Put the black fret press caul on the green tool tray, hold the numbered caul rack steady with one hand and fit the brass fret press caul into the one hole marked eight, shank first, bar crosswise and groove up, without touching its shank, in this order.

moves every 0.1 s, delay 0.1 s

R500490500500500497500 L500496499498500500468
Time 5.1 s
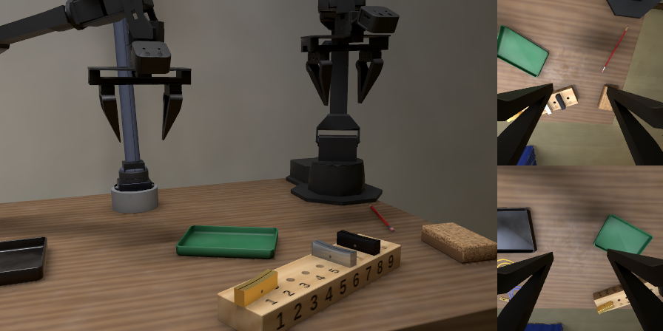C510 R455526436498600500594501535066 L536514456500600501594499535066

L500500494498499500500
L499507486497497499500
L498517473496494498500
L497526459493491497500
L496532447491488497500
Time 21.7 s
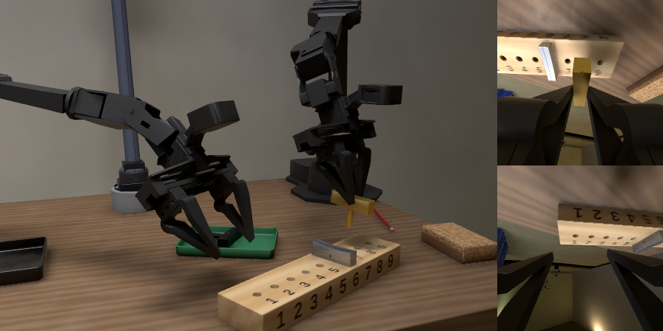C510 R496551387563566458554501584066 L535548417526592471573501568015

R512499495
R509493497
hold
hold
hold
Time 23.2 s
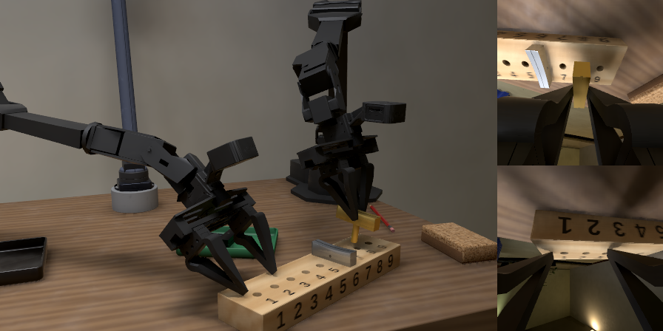C510 R502560388565564459552501585066 L536552417526592472573501568015

R496508501503502502500
hold
R496508500
hold
L503499497499501500500
L504501497
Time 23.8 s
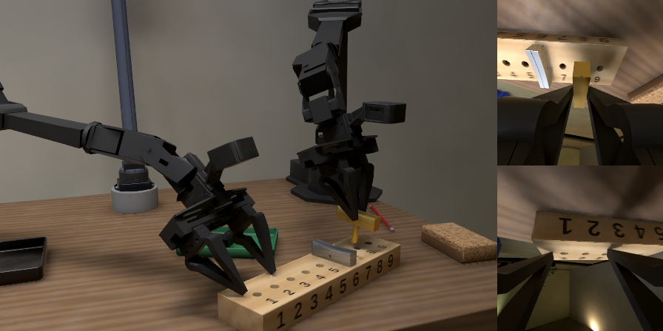C510 R501560388565564460552501585066 L536553417526592472573501568015

L505502496
L504502496498500500500
L503500496
L502499496
L502498496
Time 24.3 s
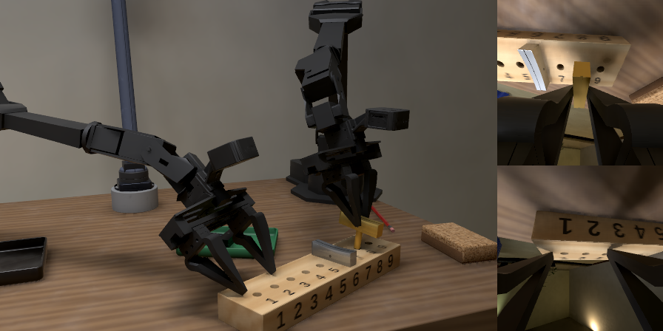C510 R501560388565564460552501585066 L537555416525592471574501568015

L503498496
L503499496
L503499497
hold
hold
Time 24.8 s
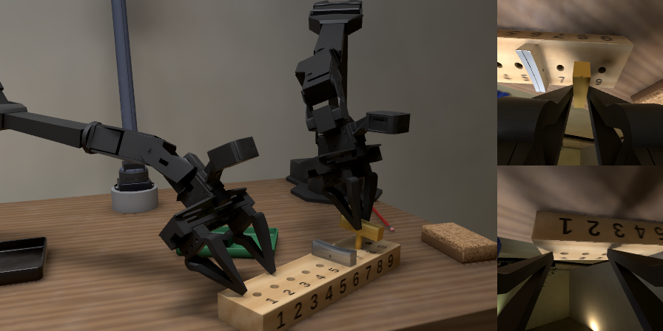C510 R501560388565564460552501585066 L537556416525592471574501568015

L503496497
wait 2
L501495497498500499500
L499493497496500498500
L498488498493500497500
L497483498490500496500
L497481498489501496500
L496482498490501495500
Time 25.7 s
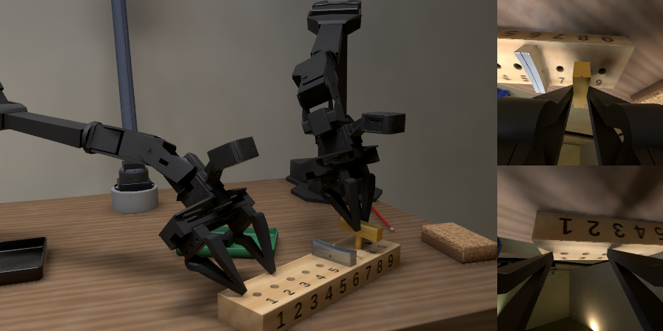C510 R501560388565564460552501585066 L537556416529590468573501568015

L497489498
L498498498495501497500
L498503498497501498500
L498507498498501499500
L498510498
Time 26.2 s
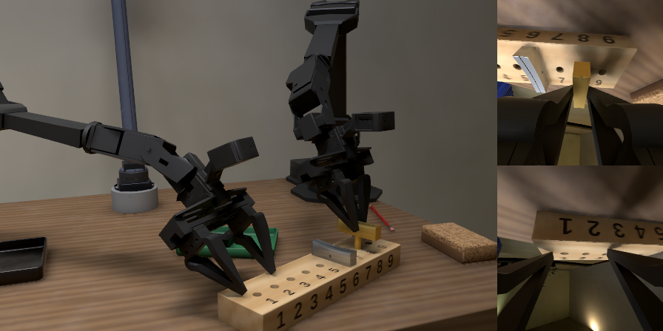C510 R501560388565565460552501585066 L536557417533587464573500568015

L499509497
L499507497
L499505497
L499502497
hold
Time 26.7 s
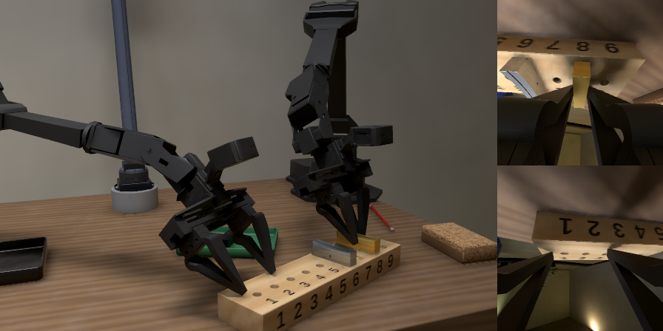C510 R501560388565565460552501585066 L536562417533587464573500568015

hold
L499499498499500501519
hold
hold
L499497498499500500500
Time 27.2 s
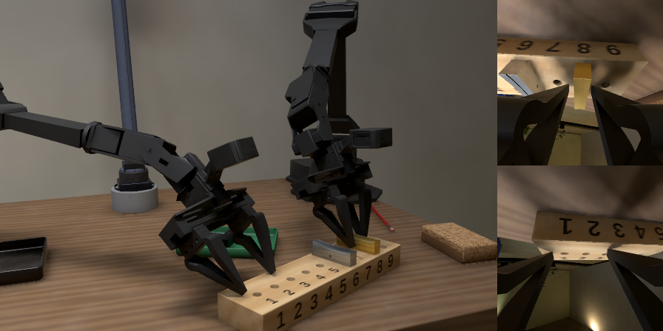C510 R501560388565565460552501585066 L536562417533587464574500568034

L500497498
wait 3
R501485501501501498500 L499484497497500500500
R504465502500500496500 L499472497496501501500
R504451503499500495500 L498461497
R503439504 L496451497
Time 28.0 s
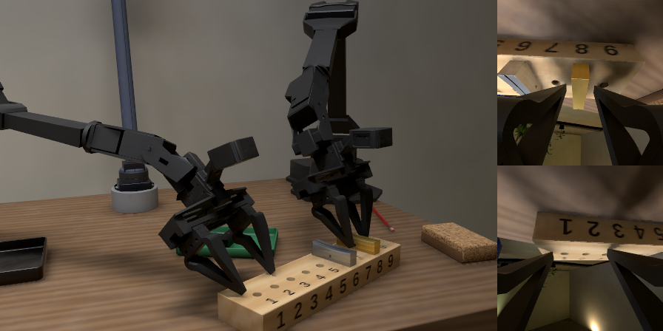C510 R501560389564566460553501585066 L536560417533587464574499567034

R496427508 L492443500
R488419512 L487438505
R479421517498499493500 L483434510495500502500
R474428518 L482434512
R477438516 L485443511
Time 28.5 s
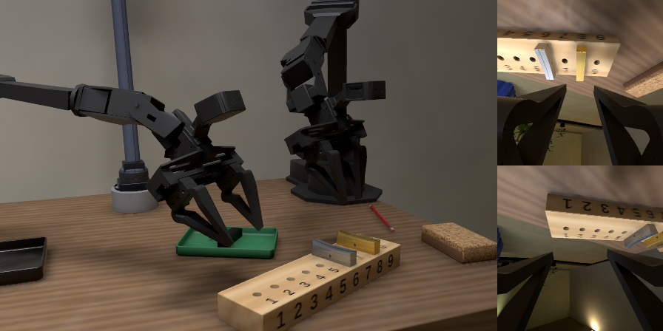C510 R495543393565565460553500585066 L532542421533587463574500567034

R482448513 L489454508
R489460508 L494467504
hold
hold
R500471501
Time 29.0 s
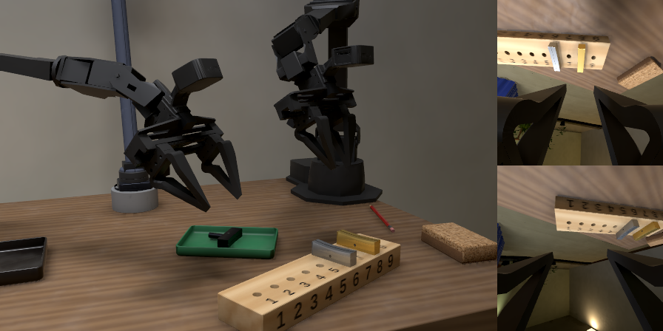C510 R490537396565564460552501585066 L530535423533587463574500567034

hold
hold
hold
hold
hold
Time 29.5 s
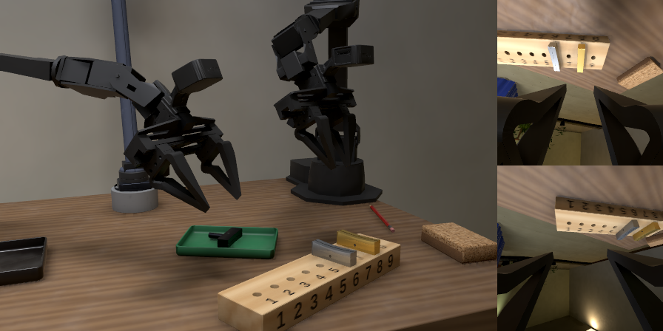C510 R490538396565565460552501585066 L530535423533587463574501567034

hold
hold
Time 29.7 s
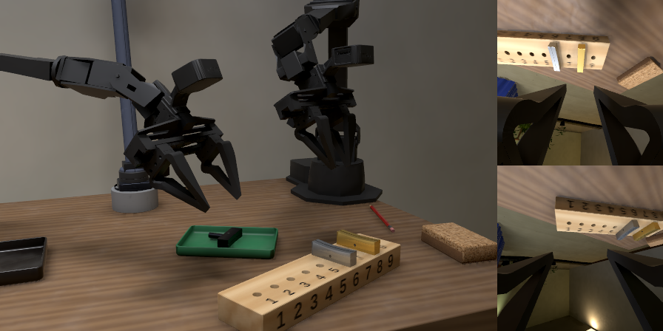C510 R490537396565565460552501585066 L530534423533587463574501567034

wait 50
R501472501
hold
hold
hold
hold
hold
hold
L499486498
hold
hold
hold
hold
hold
hold
hold
hold
hold
hold
hold
hold
hold
hold
hold
hold
hold
hold
hold
hold
hold
hold
hold
hold
L499487498497501501500
hold
hold
hold
hold
hold
hold
hold
hold
hold
hold
hold
hold
hold
hold
hold
L499487498
hold
hold
hold
hold
hold
hold
R501474501499500496500
hold
hold
hold
hold
hold
hold
hold
hold
hold
R502473501
done
